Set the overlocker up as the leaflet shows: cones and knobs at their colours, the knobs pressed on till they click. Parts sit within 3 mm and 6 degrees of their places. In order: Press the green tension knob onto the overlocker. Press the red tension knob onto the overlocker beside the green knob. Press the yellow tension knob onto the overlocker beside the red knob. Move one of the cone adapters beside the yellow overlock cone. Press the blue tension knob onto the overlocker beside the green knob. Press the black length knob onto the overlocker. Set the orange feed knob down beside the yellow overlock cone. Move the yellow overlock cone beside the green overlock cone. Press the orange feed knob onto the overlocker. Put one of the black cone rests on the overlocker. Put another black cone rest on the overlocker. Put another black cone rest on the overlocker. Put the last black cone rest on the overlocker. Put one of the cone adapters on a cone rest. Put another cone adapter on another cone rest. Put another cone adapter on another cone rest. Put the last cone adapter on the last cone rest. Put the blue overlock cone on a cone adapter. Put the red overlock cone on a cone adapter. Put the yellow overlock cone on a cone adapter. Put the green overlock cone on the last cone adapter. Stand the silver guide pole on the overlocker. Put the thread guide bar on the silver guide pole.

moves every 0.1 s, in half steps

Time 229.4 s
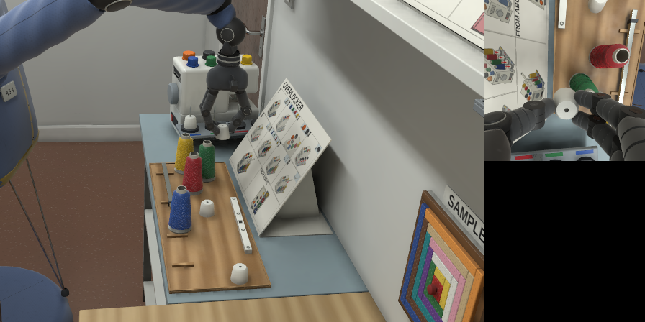C526 R504682676500600499402500482022t500477676i515522677m485521678e440570588

R497476609t500508497e518480585
R496478608e521494582
R493480607t500509497i500492498m500494498
R488480608t500510497m500493498
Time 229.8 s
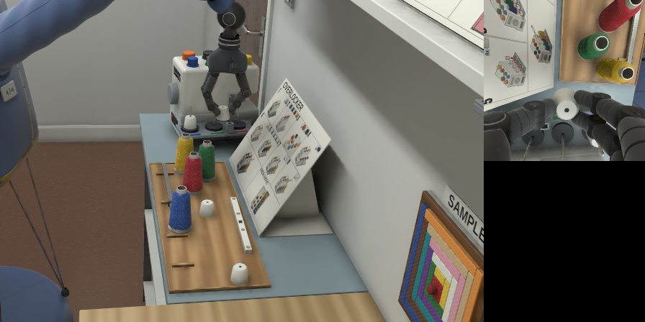C526 R503677699500600500402500481021t500478676i515522678m485521678e444567607

R484482609
R479490606i500491497
R474496599500498500500t500509497i500492497e511504575
R475508575t500508497m500494498e510506558
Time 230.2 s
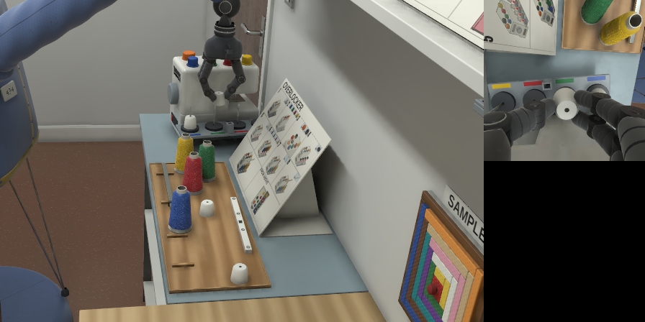C526 R499676721500600499402500481021t500478676i515522678m485521678e447567625

R480516552i500493497
R489514524i500493498m500495498
hold
Rm500494498
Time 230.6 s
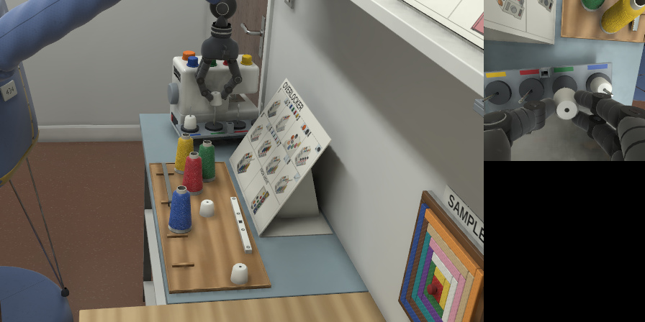C526 R498679725500600499402500481021t500478676i515522678m485521678e448568630

hold
Rt500509497i500492497
R500502503501500502500
R500504503
R500508503501500502500
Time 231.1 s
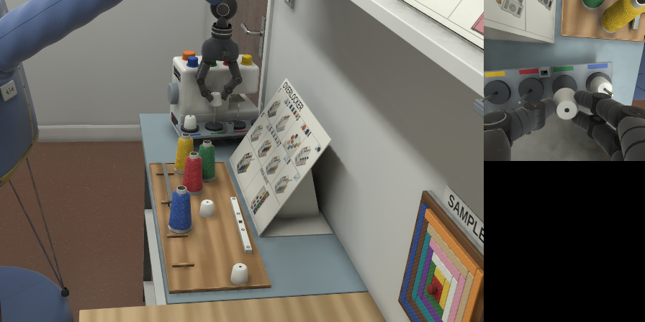C526 R498679725499600500402499480021t500478676i515522677m485521677e449569629

R498508504
R497508502
R497508502
hold
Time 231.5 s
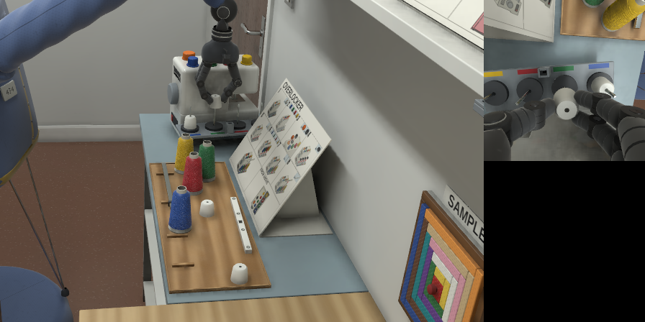C526 R498682725499600501402499480021t500478676i515522677m485521677e450570629

hold
R498498501
hold
R498500501
R498514501
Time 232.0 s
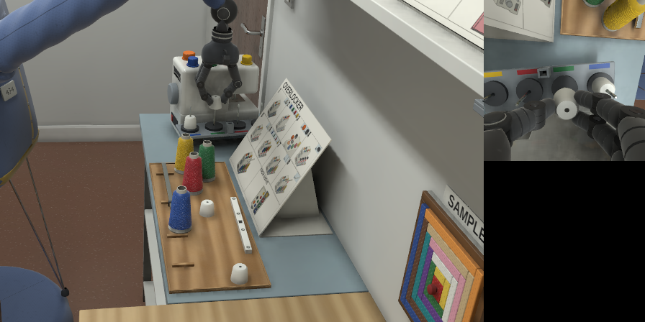C526 R498682725499600501402499480021t500478676i515522677m485521677e450570629

R498530501498500501500
R498538501
R500540503
R498538501
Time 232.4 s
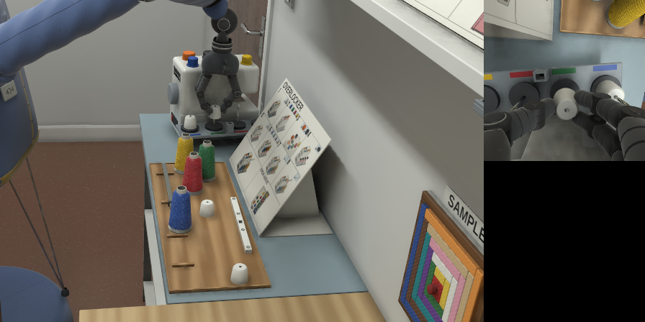C526 R498691725498600500402498480021t500478676i515522677m485521677e453575630

R497536502
R498526501
R498518501
hold
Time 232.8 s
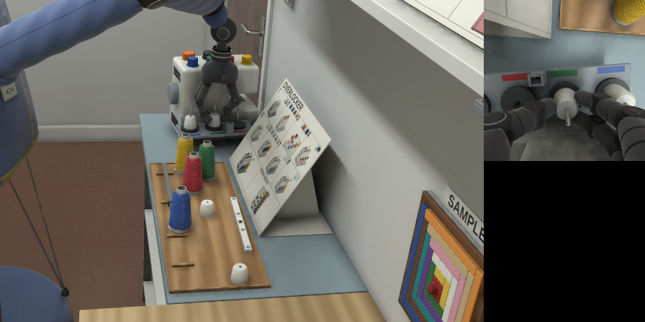C526 R498697725498600500402498480021t500478676i515522677m485521677e455579630

hold
hold
Rt500505499i500496499m500497499
Rt500501500i500499500m500499500
Rt500499500i500502500m500502500
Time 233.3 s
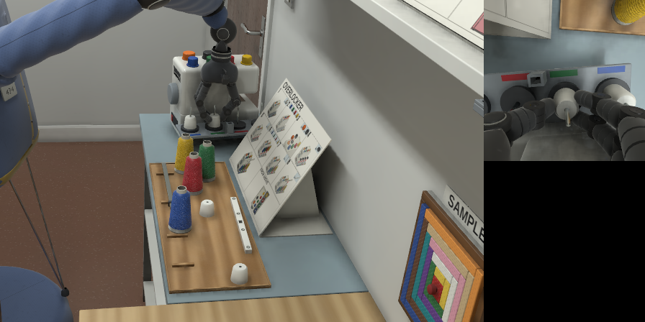C526 R498697725498600500402498480022t500477676i515522677m485521678e455579629

Rt500497500i500503500m500503500
Rt500496500i500504500m500504500
Rt500495500i500505500m500506500
Rt500496500
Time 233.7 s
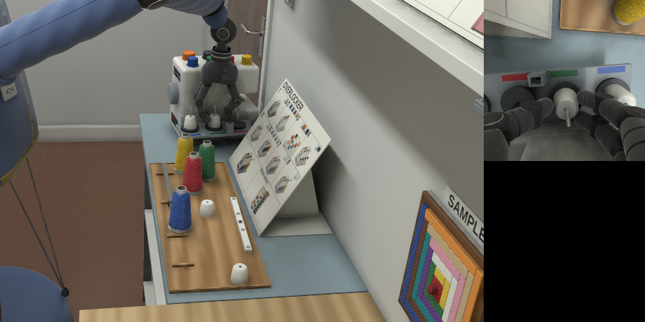C526 R498697725498600500402498480031t500473676i515526678m485525678e455579629

Rt500497500
Rt500498500
hold
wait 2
R497490500e496494501
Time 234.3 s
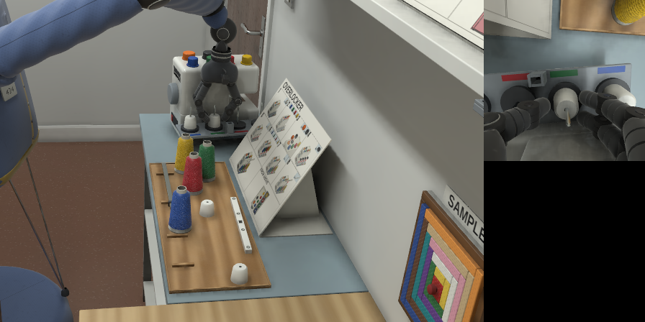C526 R498697725498600500402498480037t500470676i515529678m485529678e455579629

R498476494
R497466474
R499462447
R499464422
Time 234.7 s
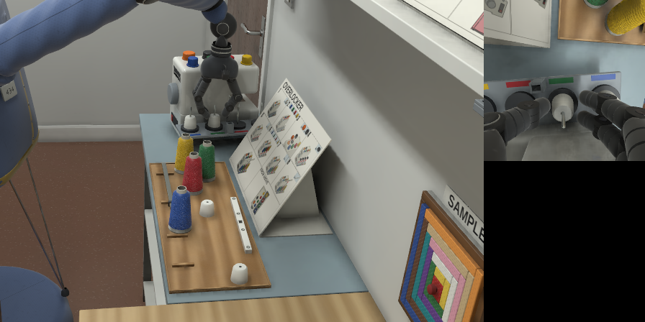C526 R498691719498600500402498480037t500470676i515529678m485529678e452575624

R498470407e475480420
R498476400
R498478397499500498500
R498482397
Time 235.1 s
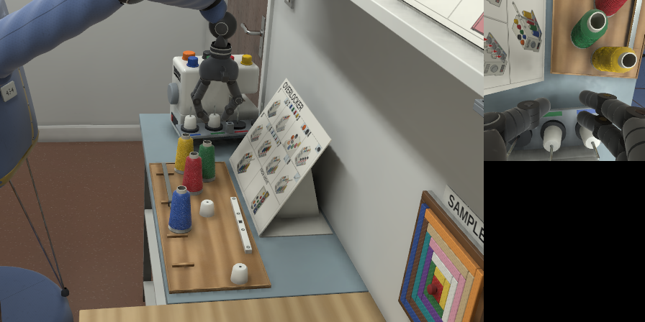C526 R497686698499600501402499480037t500470676i515529678m485529678e446571605

R498484397e470492419
R498486397e468492424
R499486399e466496425
R498486397497502500500e465498426
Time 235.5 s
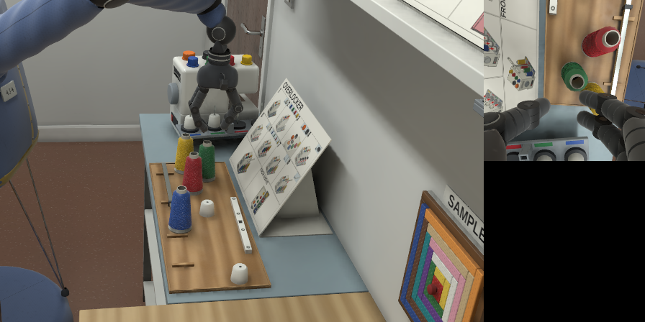C526 R497683675499600501402499480037t500470676i515529678m485529678e438569586

R498488397e463500427
R498488397e463502427
R498492397e462506428
R498500397e463510430
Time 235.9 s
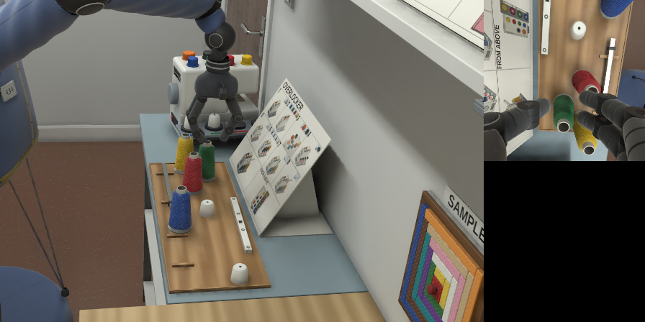C526 R497681652499600500402500481037t500470676i515529678m485529678e429569570

R496510398499500498500e464516432
R497524403e469524435
R498542410e479534440
R499560424e492540451
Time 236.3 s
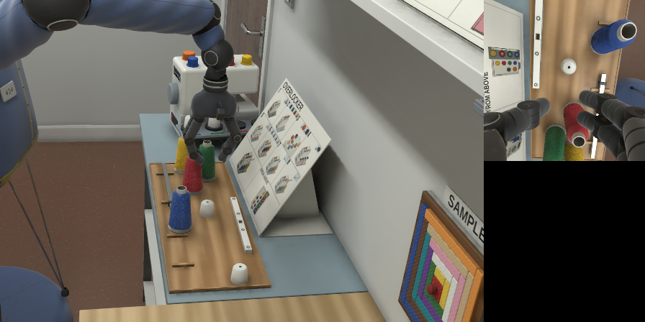C526 R497687631500600501402500481037t500470676i515529678m485529678e422574555

R500576444e503546462
R498576468e511544476
R496562485
R498536497
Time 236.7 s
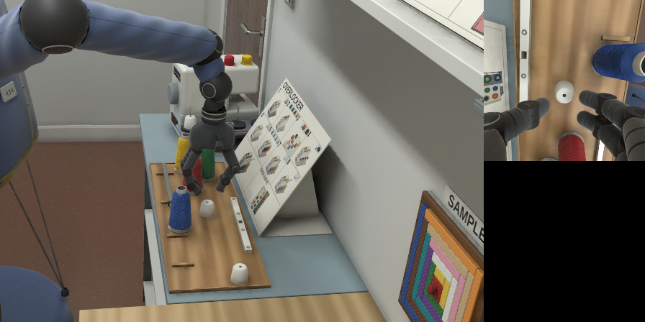C526 R497703622500600500402500481037t500470676i515529678m485529678e423582549

R498514501
hold
hold
R500510500
